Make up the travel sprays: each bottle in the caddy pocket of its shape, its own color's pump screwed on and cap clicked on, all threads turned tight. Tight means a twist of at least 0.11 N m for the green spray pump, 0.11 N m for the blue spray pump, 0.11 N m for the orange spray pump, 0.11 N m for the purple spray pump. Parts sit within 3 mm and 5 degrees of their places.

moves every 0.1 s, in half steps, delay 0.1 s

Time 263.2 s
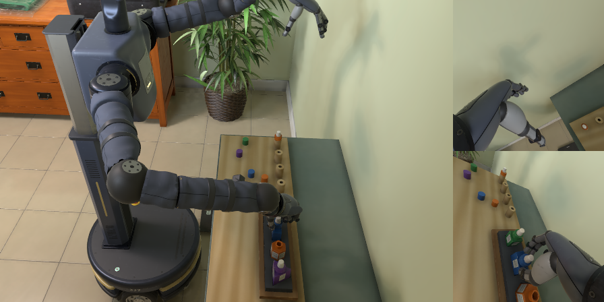C541 R540718422499600500559500581033t515523624i524571625m506570625r490540566l479539559e455650396 L565632544500600500400500503096t515512623i521394624m504394625r487393622l472396602e507631600

R500500502500418500500
R500500500500426500500t500504500i500496500m500495500
R500500500500442500500e554502533
R500498500500462500500t500504500m500495500
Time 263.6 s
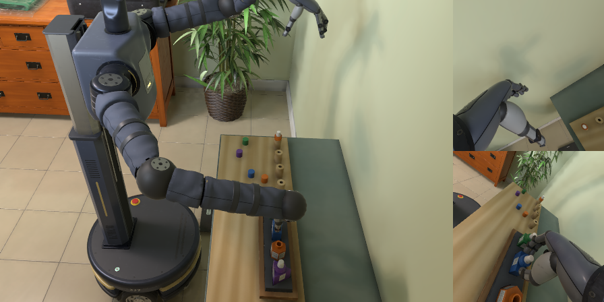C541 R540718422499600501505499600029t515525624i524569625m506568626r490540566l479539559e469653404 L565632544500600500400500503096t515512623i521394624m504394625r487393622l472396602e507631600

R500498500500482500500t500504500i500496500m500497500
Rt500501500i500501500
Rt501512497i499495499m500494498r500500499l500500499
Rt502523492i498490497m500489495r500500497l500500497
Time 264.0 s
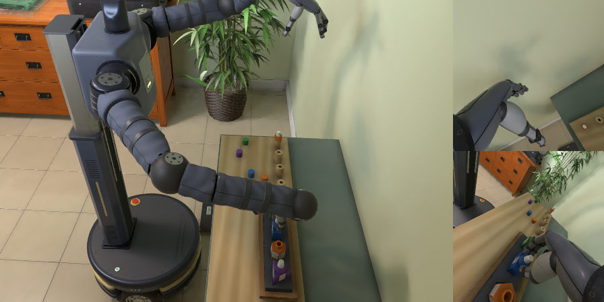C541 R540718422499600501492499600023t516527624i524566625m506565626r490540566l479539559e471653405 L565632544500600500400500503096t515512623i521394624m504394625r487393622l472396602e507631600

R500500500498508500500t501518495i499492498m500491496l501500497
R500500500498524500500t501516495i499492498m500490496r500500497
R498500500500544500500t501514496m500491497r500500497l501501498
R498500498500566500500t501513496i499493498m500492497l501500498
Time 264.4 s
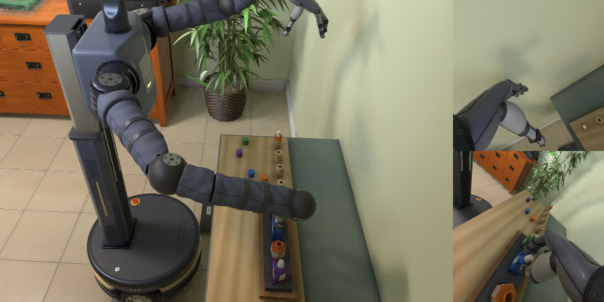C541 R540718422499600500505500600019t516530624i523565625m506563625r490540562l479539556e466653402 L565632544500600500400500503096t515512623i521394624m504394625r487393622l472396602e507631600

R498500498500582500500r500500497l500500498
R498500500500588498500t501514496m499492497r500501497l500500498e427482465
R498500500500586498500t501516496m499491497l500500498
R498500500500578500500t501516495r500501498l500501498
